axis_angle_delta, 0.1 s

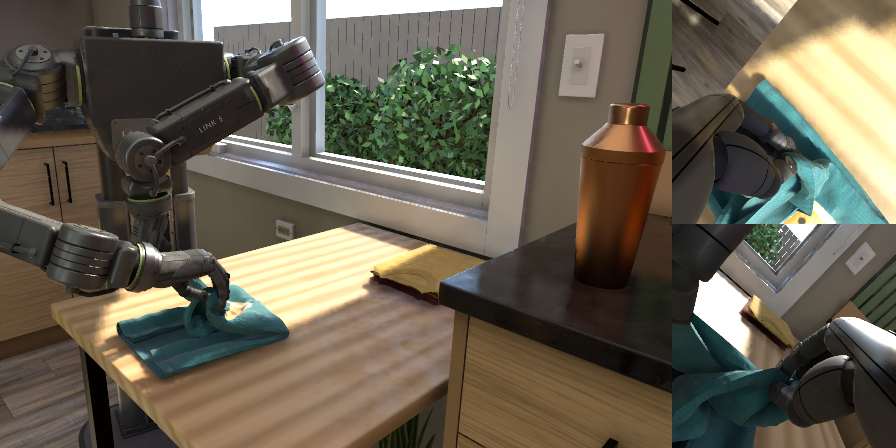R 521 -38 88, -6 48 -87, -12 87 48, 0, tips 16 41 100, 18 51 106, 4 47 105, -11 42 102, -23 42 92. L 398 -63 91, -10 64 -77, -10 76 64, 0, tips 16 -43 101, 20 -49 106, 6 -45 105, -11 -40 102, -23 -41 92. Base. Camera 1232 -254 421, -82 49 -28, 51 86 2

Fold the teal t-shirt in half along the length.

right position: 0.2 -0.7 -0.7; rotation: 0.88 0.48 -0.04 0.6; thumb: 0.2 2.5 -1.6; index: -0.2 -2.5 -1.2; middle: 0.0 -1.0 -0.5; ring: 0.0 0.0 -0.1; little: 0.0 0.0 0.0
left position: 0.0 -0.7 -0.7; rotation: 0.87 -0.04 -0.49 1.0; thumb: 0.2 -2.5 -1.7; index: -0.4 2.4 -1.2; middle: -0.1 1.1 -0.6; ring: 0.0 0.0 0.0; little: 0.1 -0.1 0.0
